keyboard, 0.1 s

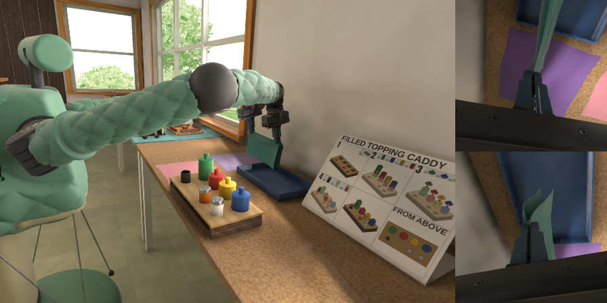R 227 266 1083, 20 97 10, -86 22 -45, 2. L 133 266 1260, 19 98 10, -86 22 -45, 2. Base. Camera 1235, 1 29 96, 100 -5 0

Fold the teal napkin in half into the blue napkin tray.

R> d12 s13 L> d12 f1 s13 x2
